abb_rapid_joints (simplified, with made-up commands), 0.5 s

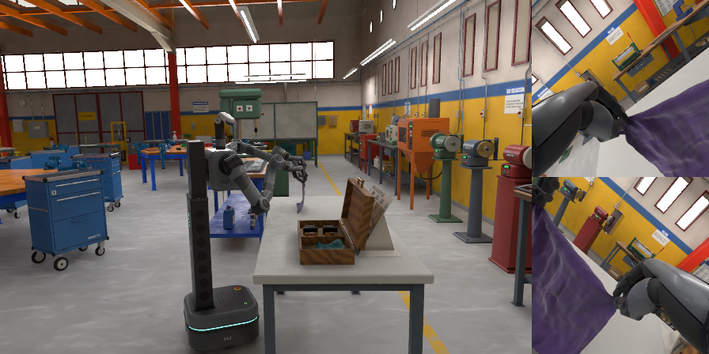R joints 25 15 -34 124 -19 -96 47, 560 -97 1016, 37 -6 -93, 91 -17 38, 0, tips 18 44 121, 25 58 124, 6 54 122, -14 43 56. L joints 81 79 -85 119 36 -32 71, 647 120 1056, 36 -17 -92, -84 38 -40, 0, tips 17 -47 120, 24 -55 124, 6 -53 123, -14 -43 56. Torso joints 622. Base. Camera -395 -2453 1429, 28 95 -15, 96 -29 -3
T_ROB_R: MoveAbsJ [24.8,15.2,-34.4,123.9,-19.1,-96.0,47.2], v10, fine, tool0;
T_ROB_R: g_MoveTo 0.0;
T_ROB_R: Set_thumb [17.9,44.3,120.8];
T_ROB_R: Set_index [24.5,58.4,124.2];
T_ROB_R: Set_middle [5.6,53.6,122.0];
T_ROB_R: Set_ring [-13.6,42.9,56.3];
T_ROB_L: MoveAbsJ [80.6,78.9,-85.3,118.8,35.5,-32.0,70.8], v10, fine, tool0;
T_ROB_L: g_MoveTo 0.0;
T_ROB_L: Set_thumb [17.1,-47.4,120.0];
T_ROB_L: Set_index [24.2,-55.0,123.8];
T_ROB_L: Set_middle [5.6,-53.1,122.9];
T_ROB_L: Set_ring [-13.6,-42.8,56.2];
Set_torso [622.3];
Set_base [0.0,0.0,0.0];

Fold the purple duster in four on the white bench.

T_ROB_R: MoveAbsJ [31.1,15.6,-30.8,121.9,-18.4,-94.8,44.9], v150, fine, tool0;
T_ROB_R: Set_thumb [19.9,61.2,112.7];
T_ROB_R: Set_index [23.6,45.5,119.2];
T_ROB_R: Set_middle [5.6,47.3,118.8];
T_ROB_R: Set_ring [-13.4,42.2,57.0];
T_ROB_L: MoveAbsJ [84.3,77.9,-84.2,114.8,36.3,-28.4,70.2], v150, fine, tool0;
T_ROB_L: Set_thumb [20.1,-62.4,112.9];
T_ROB_L: Set_index [23.3,-44.6,119.8];
T_ROB_L: Set_middle [5.6,-45.9,118.7];
T_ROB_L: Set_ring [-13.4,-42.3,56.7];
Set_torso [621.4];
Set_base [0.3,0.0,0.0];
